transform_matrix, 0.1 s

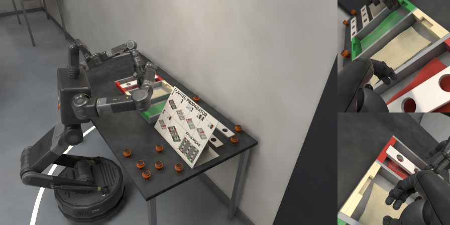R 479 34 142, 0 0 -100, -19 98 0, 16, tips 15 31 124, 24 62 125, 6 62 125, -10 40 66, -21 39 60. L 525 297 112, 0 0 -100, -20 98 0, 72, tips 15 -3 124, 24 -90 126, 6 -90 125, -10 -40 66, -21 -39 60. Base. Camera 23 -1590 1157, 30 75 -59, 93 -37 1
right matrix: -0.982 -0.190 0.005 0.479 -0.190 0.982 0.000 0.034 -0.005 -0.001 -1.000 0.142; gripper: 0.016; thumb: 0.015 0.031 0.124; index: 0.024 0.062 0.125; middle: 0.006 0.062 0.125; ring: -0.010 0.040 0.066; little: -0.021 0.039 0.060
left matrix: -0.979 -0.202 -0.003 0.525 -0.202 0.979 0.001 0.297 0.002 0.002 -1.000 0.112; gripper: 0.072; thumb: 0.015 -0.003 0.124; index: 0.024 -0.090 0.126; middle: 0.006 -0.090 0.125; ring: -0.010 -0.040 0.066; little: -0.021 -0.039 0.060
base: 0.000 0.000 0.000

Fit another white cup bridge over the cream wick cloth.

right matrix: -0.982 -0.190 0.005 0.479 -0.190 0.982 0.001 0.035 -0.005 0.000 -1.000 0.142; gripper: 0.017; thumb: 0.015 0.031 0.125; middle: 0.006 0.063 0.125
left matrix: -0.979 -0.202 -0.004 0.523 -0.202 0.979 0.002 0.297 0.003 0.003 -1.000 0.122; index: 0.024 -0.091 0.126
